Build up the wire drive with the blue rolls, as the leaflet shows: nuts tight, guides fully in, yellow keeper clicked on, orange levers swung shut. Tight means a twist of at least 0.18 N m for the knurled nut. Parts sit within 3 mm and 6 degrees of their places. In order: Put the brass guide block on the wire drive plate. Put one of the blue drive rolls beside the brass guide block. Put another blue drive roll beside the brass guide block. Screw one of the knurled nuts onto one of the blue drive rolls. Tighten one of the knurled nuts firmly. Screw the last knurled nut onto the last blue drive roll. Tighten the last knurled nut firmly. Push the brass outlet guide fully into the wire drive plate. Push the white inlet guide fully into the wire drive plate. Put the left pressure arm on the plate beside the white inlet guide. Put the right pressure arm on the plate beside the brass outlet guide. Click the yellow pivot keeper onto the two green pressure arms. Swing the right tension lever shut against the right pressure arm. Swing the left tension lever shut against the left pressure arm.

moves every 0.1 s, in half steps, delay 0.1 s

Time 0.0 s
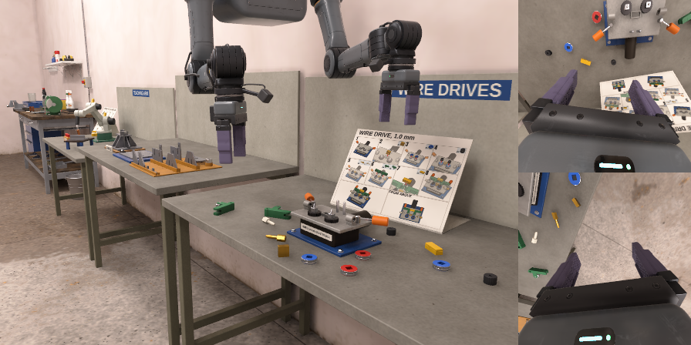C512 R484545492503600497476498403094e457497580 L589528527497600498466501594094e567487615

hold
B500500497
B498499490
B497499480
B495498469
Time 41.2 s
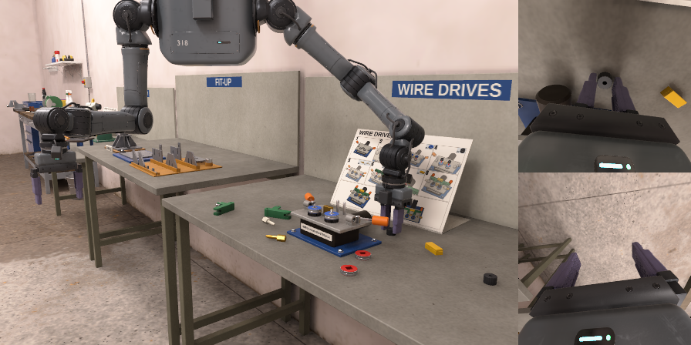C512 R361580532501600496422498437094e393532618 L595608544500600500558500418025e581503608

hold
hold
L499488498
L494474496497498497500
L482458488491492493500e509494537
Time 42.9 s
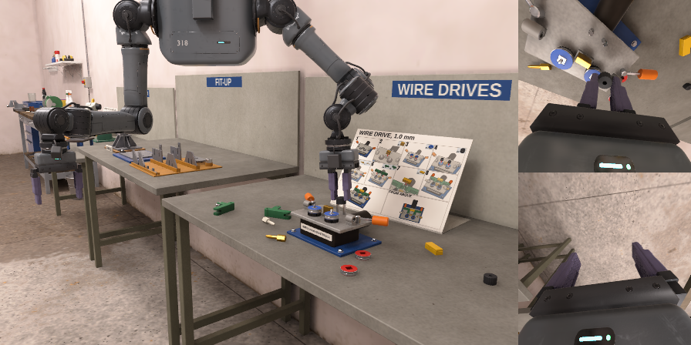C512 R361580532501600496422498437094e392532618 L551578525504600492589493454025e579500593

L479506496513492505500e504470453
L493508499e502486480
L501508502501500502500e504492494
L501506502e506492498
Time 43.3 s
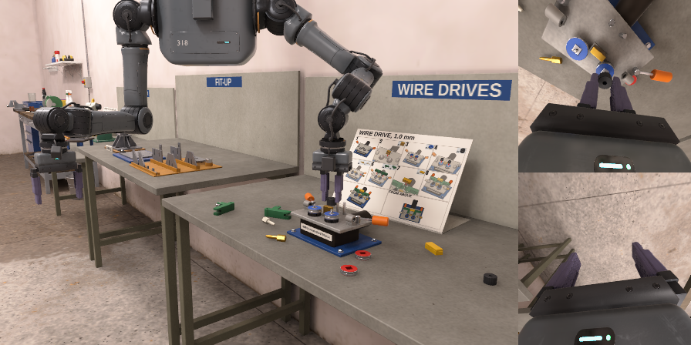C512 R361580532501600496422498437094e393532618 L547580524501600500591499458025e580496587

L500502500e505490496
Le504490494
hold
hold
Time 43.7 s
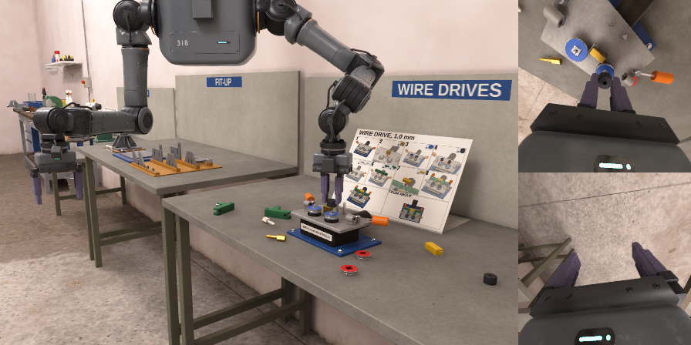C512 R361580532501600496422498437094e393532618 L547580524500600500591500458025e581494586

hold
L502504499
L502508499e500494494
L500510500503498501500e501492491
L501510497e501492493
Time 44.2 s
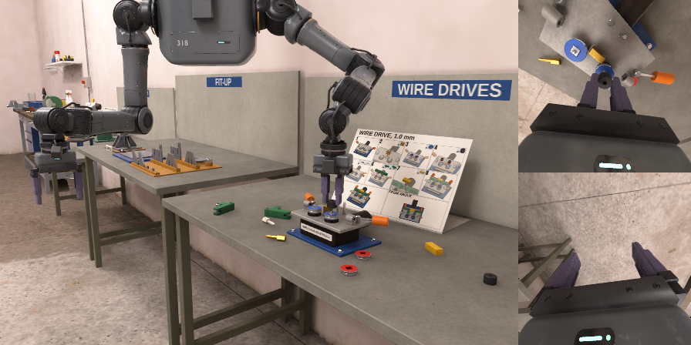C512 R361580532501600496422498437094e393532618 L547581524500600500591500458025e581493585

L502510499500500500500e502494495
L500510500e503494497
L500500500500500500500
hold
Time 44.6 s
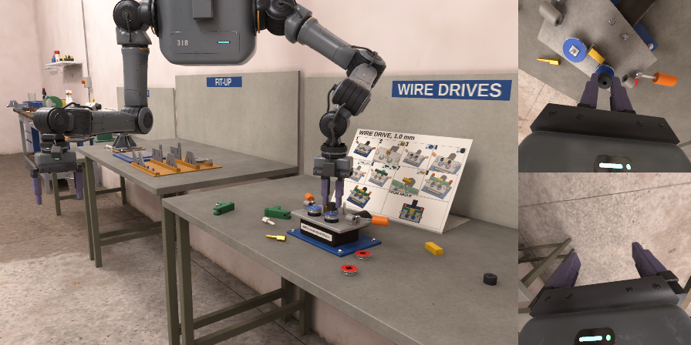C512 R362580532501600496422498437094e393532618 L547583524499600501591501458025e581492584

hold
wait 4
L500502500
L500506500
L500510500
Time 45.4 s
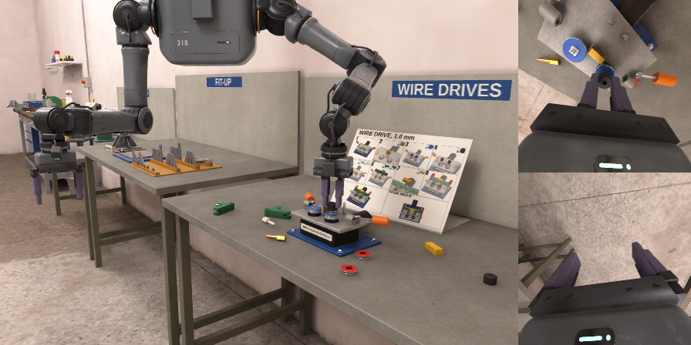C512 R361580532501600496422498437094e393532618 L548583524499600501591501458025e581492584

L500514500e501496497
L500508500e503492497
hold
hold
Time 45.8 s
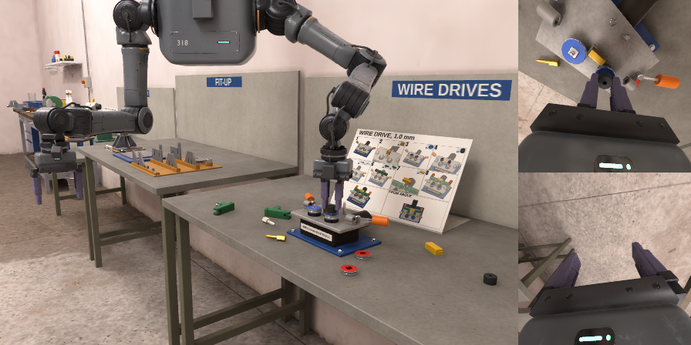C512 R361580532501600496422498437094e393532618 L547584524499600501591501458025e581491583

L502504499497500499500
L502506499497508499500
L501506497499544498500
L501506497499584498500
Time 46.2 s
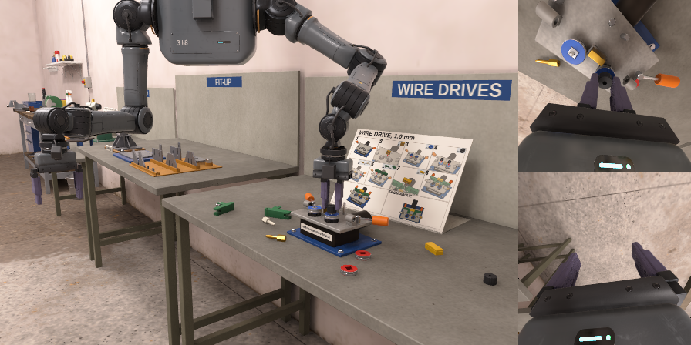C512 R361580532501600496422498437094e393532618 L547584524500600500588501452025e581491583

L501506497498602501500
L503506497498606501500
L503506497497608499500
L503506497497608499500
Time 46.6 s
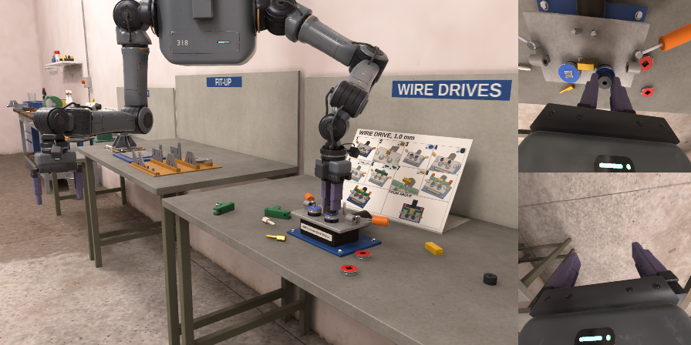C512 R361580532501600496422498437094e393532618 L547584524499600501530501405025e583488582

L503504497497606499500
L505504496497606499500
L504504494497606499500
L504504494497606499500
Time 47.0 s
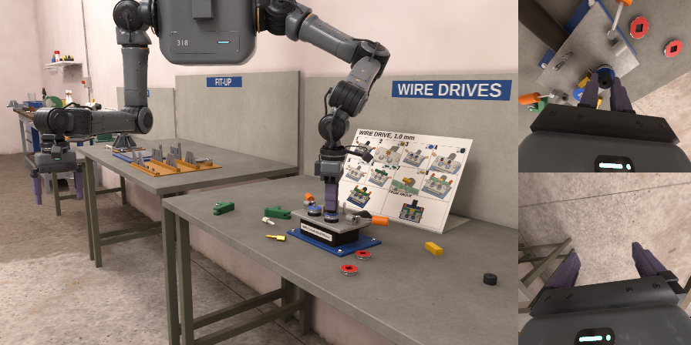C512 R361580532501600496422498437094e393532618 L547584524499600501451500413025e583485580

L504504494497606499500
L503504492497606499500
L501504493497608499500
L501504493497608499500
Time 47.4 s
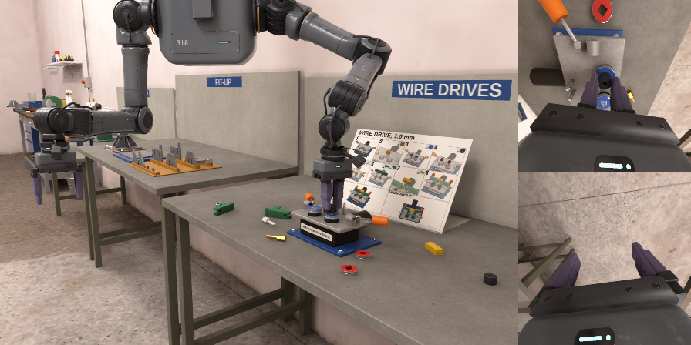C512 R361580532501600496422498437094e393532618 L548585524500600501403500475024e584482579

L500504494497606499500e501484487
L500504494497606499500
L500504494500606500500
L500504494500606500500
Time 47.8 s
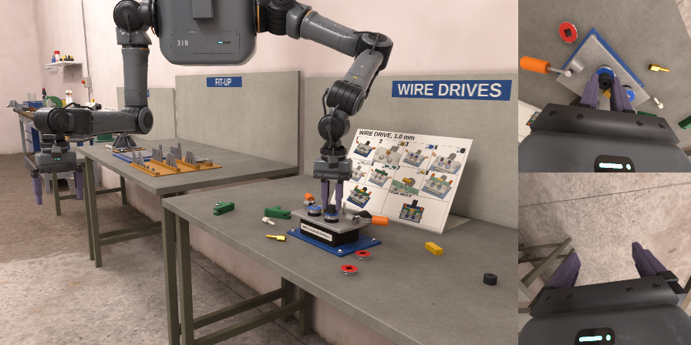C512 R362580532501600496422498437094e393532618 L548585524500600501415500553024e584479576

L500504494498608501500
L500504494498608501500
L500504496498606501500
L500504496498598501515
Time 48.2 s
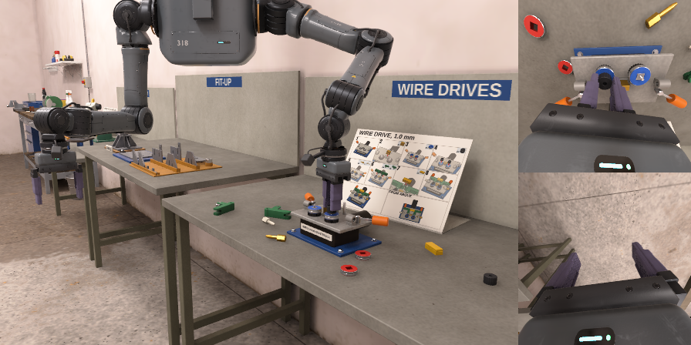C512 R361580532501600496422498437094e393532618 L548585524500600501481499598024e584477575

L500504496498564501509
L500504496498526501500
hold
hold
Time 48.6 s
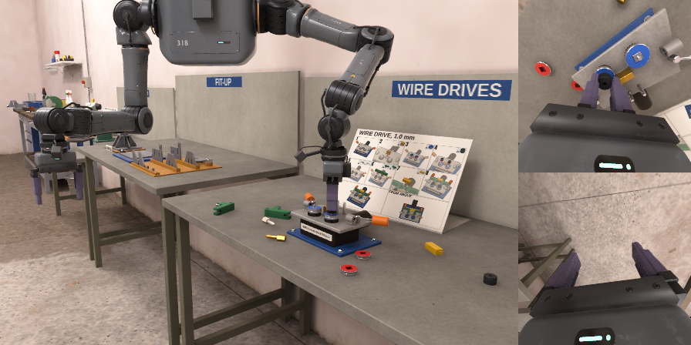C512 R361580532501600496422498437094e393532618 L548585524500600500520500598037e584476574

hold
hold
hold
hold
L500500500500454500500
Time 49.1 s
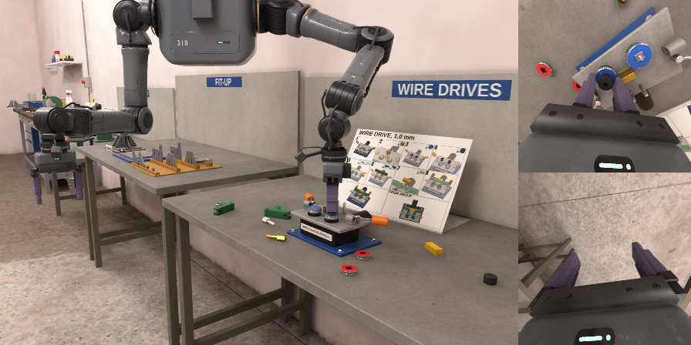C512 R361580532501600496422498437094e393532618 L548585524500600500520500598033e584476574

L500500500500408500500
L500500500500394500500
L500500500500394500500
L500500500500394500500
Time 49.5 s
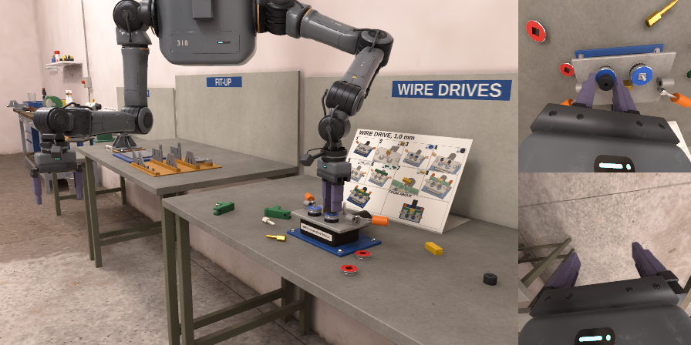C512 R361580532501600496422498437094e393532618 L548585524500600500447500585033e584479576

L500500500500394500500
L498500501500392500500
L498500501500392500500
L500500500500394500500
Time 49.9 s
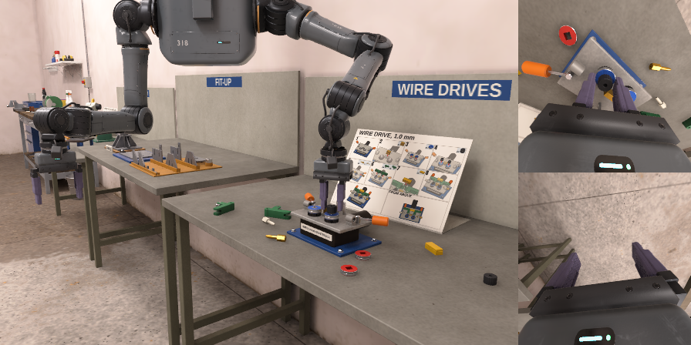C512 R361580532501600496422498437094e393532618 L548585524500600500402500519033e584482578

L500500500500394500500e497508503
L500502500500394500500
L499500498500394500500
L500500500500392500500
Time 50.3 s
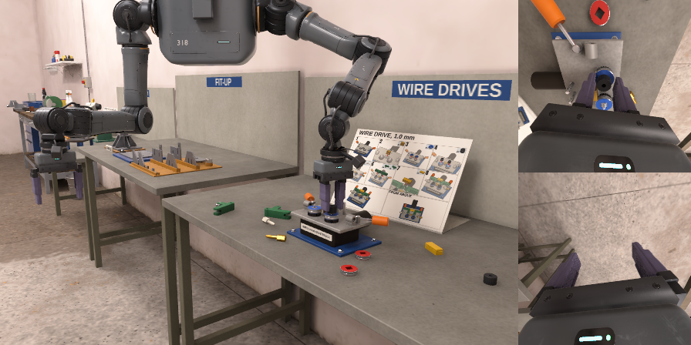C512 R361580532501600496422498437094e393532618 L547585524500600500419500441033e583484579

L500500500500392500500
L501502502500394500500
L500500500500394500500
L500500500500392500500
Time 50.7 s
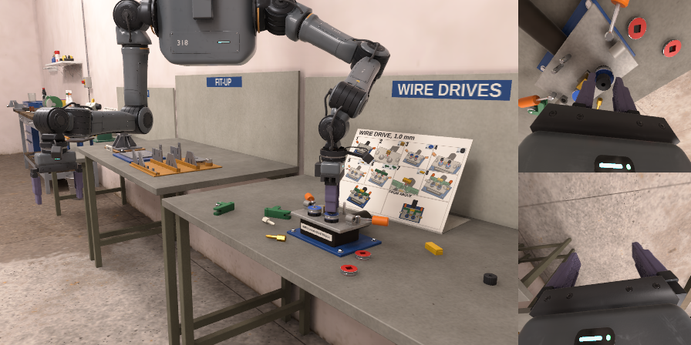C512 R361580532501600496422498437094e393532618 L548585524500600500488500401033e583487581

L500500500500392500500
L500500500500394500500
L500500500500394500500
L500500500500392500500e497508503
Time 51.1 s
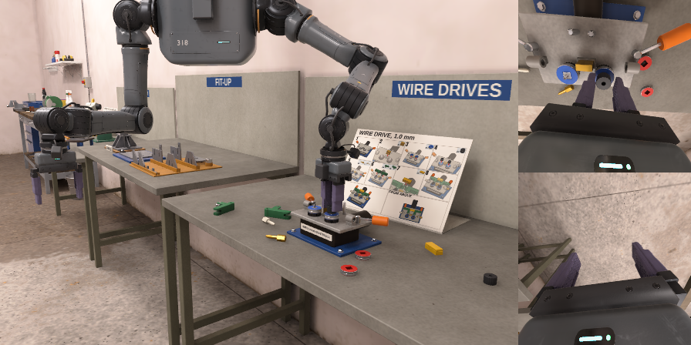C512 R361580532501600496422498437094e393532618 L548585524500600500565500424033e582490583

L500500500500392500500
L500500500500394500500
L498500501501394502500
L500500500500394500500
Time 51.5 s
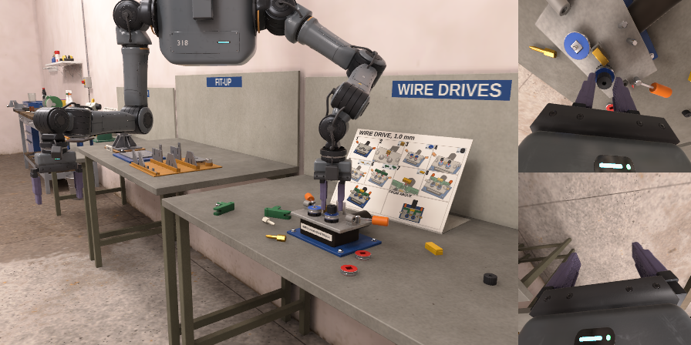C512 R361580532501600496422498437094e393532618 L547585524500600500600500495033e581493585

L502500499500394500500e497506503
L500502500500392500500e500500500
L501500497500400500480
L500500500500438500500
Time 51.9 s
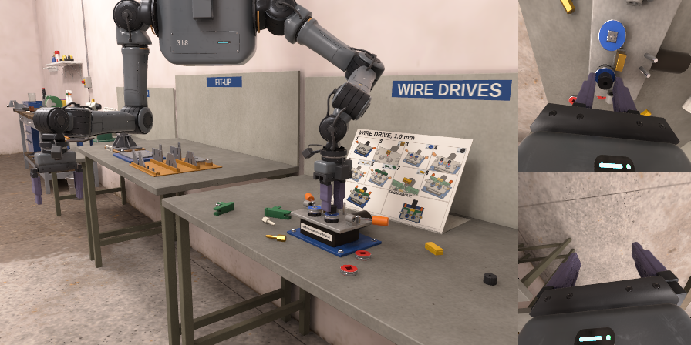C512 R361580532501600496422498437094e393532618 L548585524500600500573500568033e580494585

L498500501500476500500
hold
L500500500
hold
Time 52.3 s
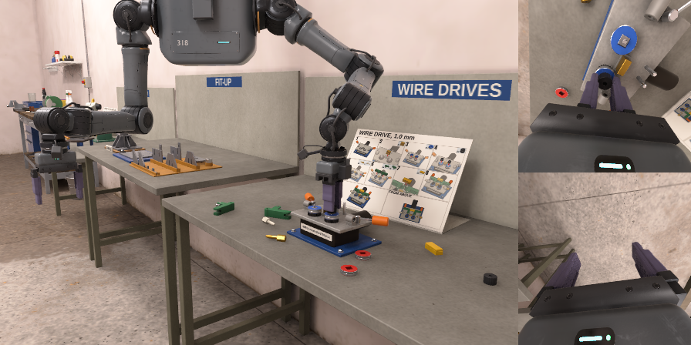C512 R362580532501600496422498437094e393532618 L548585524500600501565499576024e580495586

hold
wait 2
L498500496498546501500
L498500496498592501500
L499500498500606500500
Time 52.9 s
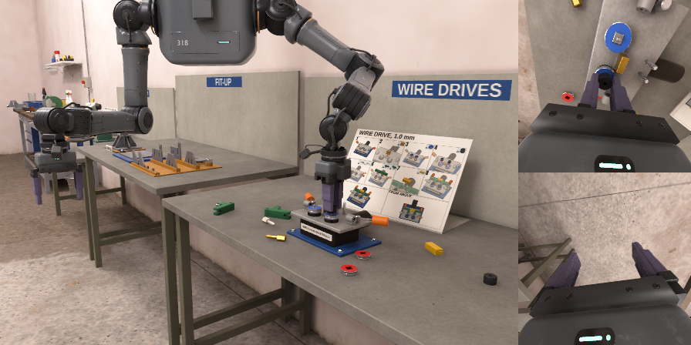C512 R361580532501600496422498437094e393532618 L548585524500600500587500549024e580494585

L499500498500606500500
L499500498500608500500
L499500498500606500500
L501500497500606500500
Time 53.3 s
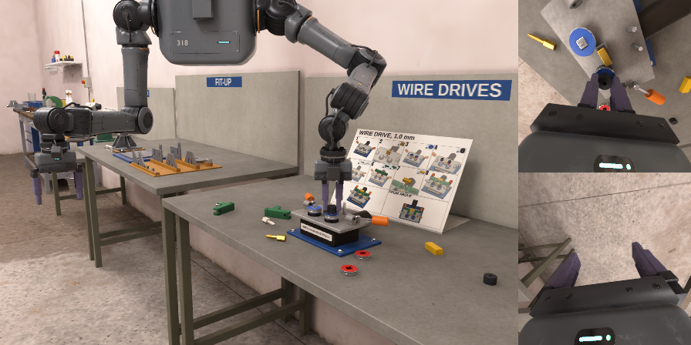C512 R361580532501600496422498437094e393532618 L547585524500600500595500470024e581491583

L501500497500608500500
L501500497500608500500
L501500497500606500500e506480489
L503500497500606500500
